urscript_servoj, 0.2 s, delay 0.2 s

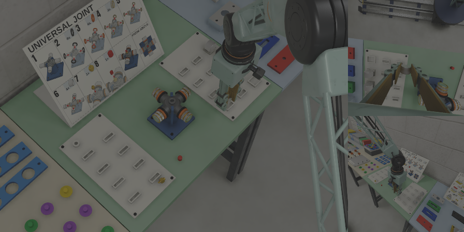R joints 36 49 96 -1 34 -35, 701 -495 89, 1 -2 -100, 0 100 -2, 36. Torso joints 166. Base. Camera 293 255 1359, 33 -40 -86, -74 -68 3
servoj([0.6306, 0.8540, 1.6764, -0.0213, 0.5896, -0.6086])
rq_move(202)
set_torso([0.166])
set_base([0.000, 0.000, 0.0000])

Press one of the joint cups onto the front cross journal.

servoj([0.5184, 0.7936, 1.7952, 0.0015, 0.5549, -0.5166])
rq_move(217)
set_base([0.000, 0.000, -0.0003])
